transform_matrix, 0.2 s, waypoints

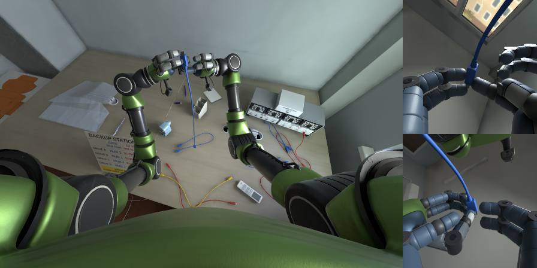R 477 37 1363, -68 41 60, -16 -89 43, 25, tips 0 -22 130, 12 20 131, -12 21 131. L 463 49 1399, -29 -73 61, 71 -59 -37, 4, tips 0 10 128, 12 -12 130, -12 -10 130. Base. Head 0 62. Camera 100 0 1626, 47 0 -88, 0 -100 0
right matrix: -0.711 -0.161 -0.685 0.477 -0.196 -0.890 0.413 0.037 -0.676 0.427 0.601 1.363; gripper: 0.025; thumb: 0.000 -0.022 0.130; index: 0.012 0.020 0.131; middle: -0.012 0.021 0.131
left matrix: -0.635 0.715 -0.293 0.463 -0.329 -0.593 -0.735 0.049 -0.699 -0.370 0.612 1.399; gripper: 0.004; thumb: 0.000 0.010 0.128; index: 0.012 -0.012 0.130; middle: -0.012 -0.010 0.130
base: 0.000 0.000 0.000
head: -0.001 1.081

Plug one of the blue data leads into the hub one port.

right matrix: -0.720 -0.095 -0.687 0.462 -0.268 -0.875 0.402 0.045 -0.640 0.474 0.605 1.377; thumb: 0.000 -0.023 0.130; index: 0.012 0.020 0.130
left matrix: -0.637 0.713 -0.292 0.463 -0.330 -0.595 -0.733 0.050 -0.696 -0.371 0.614 1.398; gripper: 0.000; thumb: 0.000 0.006 0.126; index: 0.012 -0.007 0.127; middle: -0.012 -0.006 0.128
head: -0.002 1.081
